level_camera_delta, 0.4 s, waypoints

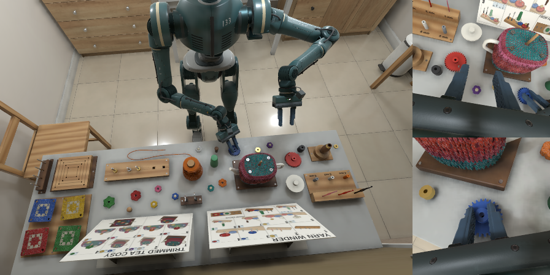R 125 1023 437, 39 70 -59, -83 -1 -56, 20. L 333 822 472, 7 71 -70, -100 1 -9, 40. Base. Camera 1052, -2 90 44, 100 2 0

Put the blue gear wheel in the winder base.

R500488500500500500480 L500500500 B500500500
